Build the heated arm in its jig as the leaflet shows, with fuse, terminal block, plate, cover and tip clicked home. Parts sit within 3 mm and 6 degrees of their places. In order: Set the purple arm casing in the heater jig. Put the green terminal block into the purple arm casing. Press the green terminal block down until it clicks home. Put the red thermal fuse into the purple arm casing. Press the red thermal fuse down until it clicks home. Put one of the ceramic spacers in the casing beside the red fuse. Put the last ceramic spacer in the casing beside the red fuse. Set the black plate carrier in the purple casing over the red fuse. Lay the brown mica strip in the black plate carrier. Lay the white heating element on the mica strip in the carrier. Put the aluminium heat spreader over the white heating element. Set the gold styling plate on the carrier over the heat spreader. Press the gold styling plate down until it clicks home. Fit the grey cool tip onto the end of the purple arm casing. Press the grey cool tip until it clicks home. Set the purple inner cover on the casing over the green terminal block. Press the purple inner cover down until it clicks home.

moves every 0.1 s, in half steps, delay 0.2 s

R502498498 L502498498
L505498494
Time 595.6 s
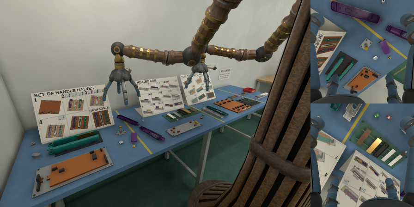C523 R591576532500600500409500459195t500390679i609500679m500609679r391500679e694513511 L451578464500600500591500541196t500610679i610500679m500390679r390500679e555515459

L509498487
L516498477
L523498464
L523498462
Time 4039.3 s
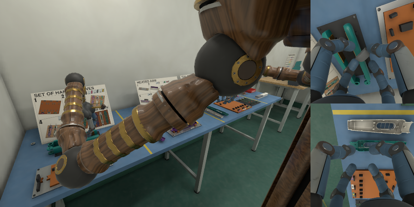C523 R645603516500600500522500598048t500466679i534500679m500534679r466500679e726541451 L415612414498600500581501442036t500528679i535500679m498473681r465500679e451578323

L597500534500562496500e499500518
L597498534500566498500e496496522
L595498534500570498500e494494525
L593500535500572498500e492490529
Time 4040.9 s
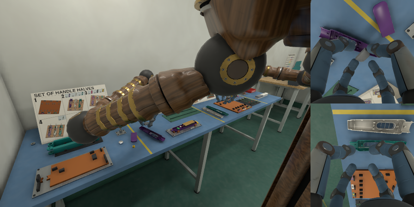C523 R645603516500600500522500598048t500466679i534500679m500534679r466500679e726541451 L497612444500600500405500470036t500528679i535500679m498473681r465500679e447563355

L591498533502572498500e507440586
L591498533502568498500e523462582
L593498533500566498500e535478583
L595498532500562498500e541482583
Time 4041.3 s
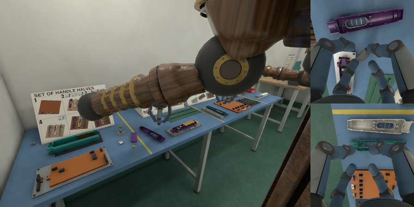C523 R645603516500600500522500598048t500466679i534500679m500534679r466500679e726541451 L520612453499600499405500530036t500528679i535500679m498473681r465500679e449552374

L595498532502560498500e547484580
L595498532502556498500e553484580
L597498532502550500500e559482580
L599500534502544500500
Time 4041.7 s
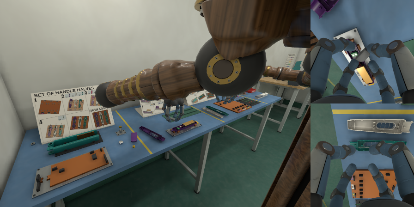C523 R645603516500600500522500598048t500466679i534500679m500534679r466500679e726541451 L539612459500600499424500565036t500528679i535500679m498473681r465500679e459548393

L599500536502538498500
L599500534502532498500
L595500532502524498500
L583502529502514498500e568494551
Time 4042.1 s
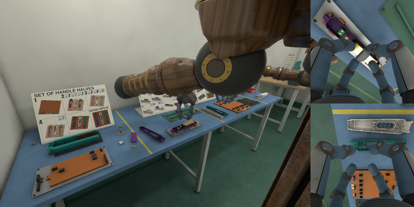C523 R645603516500600500522500598048t500466679i534500679m500534679r466500679e726541451 L561613467499600499448500585036t500528679i535500679m498473681r465500679e475545409

L564506523502506500500
L539510511502502500500
L516510503
L504506500
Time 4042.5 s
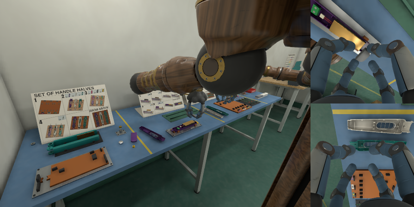C523 R645603516500600500522500598048t500466679i534500679m500534679r466500679e726541451 L576614473499600499454500589036t500528679i535500679m498473681r465500679e488545418

hold
hold
hold
hold
hold
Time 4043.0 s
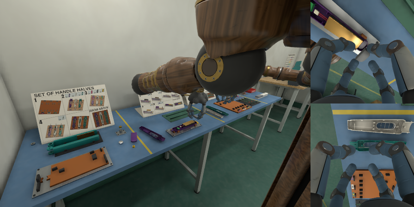C523 R645603516500600500522500598048t500466679i534500679m500534679r466500679e726541451 L577615473500600500454500589036t500528679i535500679m498473681r465500679e488545418

L496498496
hold
hold
hold
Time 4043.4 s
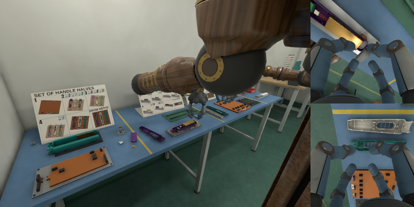C523 R645603516500600500522500598048t500466679i534500679m500534679r466500679e726541451 L576615473500600500454500589036t500528679i535500679m498473681r465500679e488545417

Li502500500
Li504500501
Lm499502500
Li504500501
Li504500501
Li504500501
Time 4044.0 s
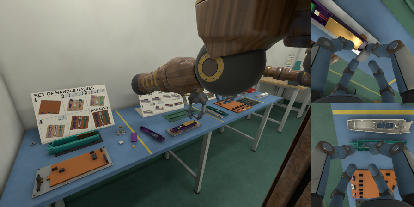C523 R645603516500600500522500598048t500466679i534500679m500534679r466500679e726541451 L576615473500600500454500589036t500528679i538500679m498472681r465500679e488545417

Li504500501
Li504500501
Li504500501
Li504500501
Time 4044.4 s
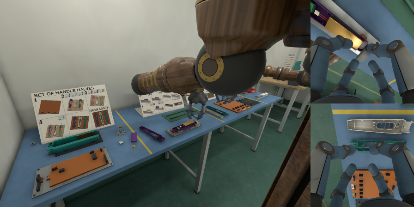C523 R645603516500600500522500598048t500466679i534500679m500534679r466500679e726541451 L576615473500600500454500589036t500528679i543500681m497473681r465500679e488545417

Li504500501
hold
Li506500501
L500500498i506500501
L500502498500502500500i506500501m499502500
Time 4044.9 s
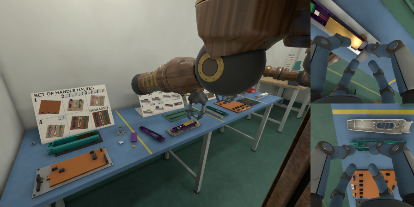C523 R645603516500600500522500598048t500466679i534500679m500534679r466500679e726541451 L576615473500600500454500589036t500528679i548500682m497473681r465500679e488545417

L498504496i506500501
Li506500501
L500500498i506500501
hold
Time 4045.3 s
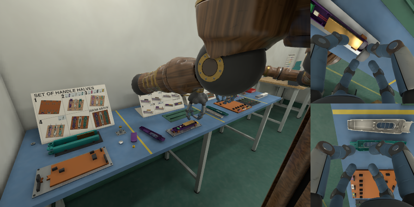C523 R645603516500600500522500598048t500466679i534500679m500534679r466500679e726541451 L576616473500600500455500589036t500528679i555500683m497473682r465500679e488546417

hold
hold
Li505500500
Li506500500
Li506500500m499502500
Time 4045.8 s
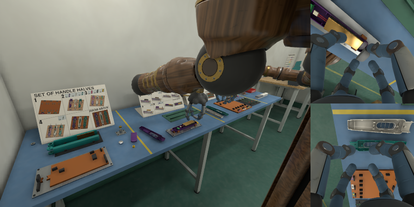C523 R645603516500600500522500598048t500466679i534500679m500534679r466500679e726541451 L576616473500600500455500589036t500528679i560500684m496473682r465500679e488546417

Li506500500
Li506500500
Li506500500
Li506500500
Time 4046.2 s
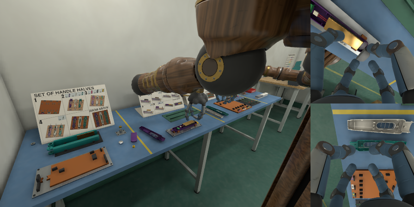C523 R645603516500600500522500598048t500466679i534500679m500534679r466500679e726541451 L576616473500600500455500589036t500528679i568500684m495473683r465500679e488546417

Li506500500
Li506500500
Li506500500
hold
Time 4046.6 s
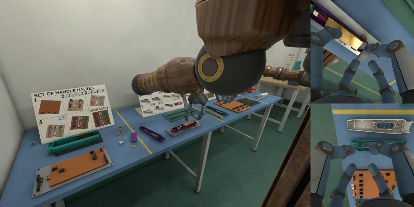C523 R645603516500600500522500598048t500466679i534500679m500534679r466500679e726541451 L576616473500600500455500589035t500528679i574500684m495473683r465500679e488546417

hold
L498500498500502500500i505500500
hold
L500500496i505500500m499502500
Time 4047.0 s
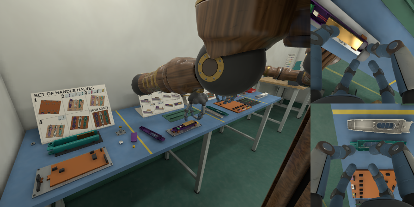C523 R645603516500600500522500598048t500466679i534500679m500534679r466500679e726541451 L576616473500600500455500589035t500528679i580500684m495473683r465500679e488546417

L500500496i505500499
Li505500499
L498502498500502500500i505500499
hold
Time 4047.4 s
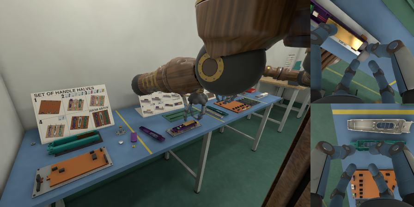C523 R645603516500600500522500598048t500466679i534500679m500534679r466500679e726541451 L576617473500600500456500590035t500528679i585500684m495473683r465500679e488546417

L500500496
L500500496
L500500498502502500500
L498500498
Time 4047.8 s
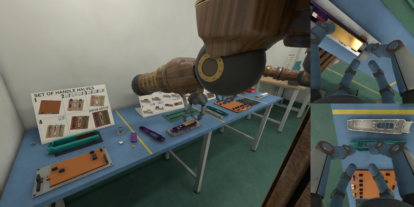C523 R645603516500600500522500598048t500466679i534500679m500534679r466500679e726541451 L576617473500600499456500590035t500528679i589500683m494473683r465500679e488546417

L498500496
L500502496
L500502496500502500500
hold
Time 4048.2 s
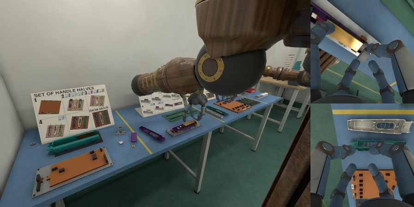C523 R645603516500600500522500598048t500466679i534500679m500534679r466500679e726541451 L576618473500600500457500590035t500528679i589500683m494473683r465500679e488546417

L500500498
hold
L500500496500502498500
L498500496
L498502498
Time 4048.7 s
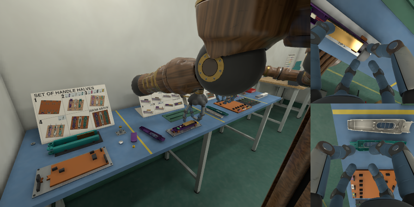C523 R645603516500600500522500598048t500466679i534500679m500534679r466500679e726541451 L576618473500600500458500591035t500528679i589500683m494473683r465500679e488547417

hold
L500500496
L500500496500502502500
hold
